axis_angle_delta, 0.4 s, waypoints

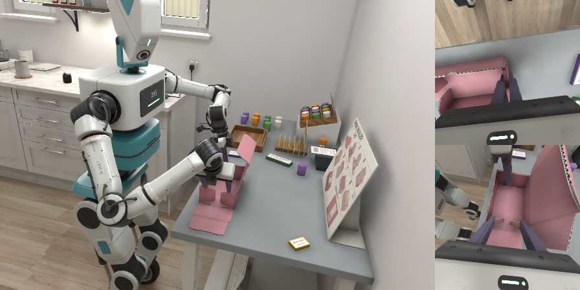R 436 -113 948, 0 61 -79, 100 1 1, 71. L 424 96 889, 22 0 -98, -1 100 0, 9. Base. Camera 623 -1055 1554, -19 89 -42, 97 24 7

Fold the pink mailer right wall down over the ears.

right position: 0.0 -7.8 -1.6; rotation: -1.00 0.00 0.00 23.8; gripper: 10.4
left position: 0.0 0.0 0.0; rotation: 0.52 0.82 0.22 0.3; gripper: 0.4
base: 0.0 0.0 0.0
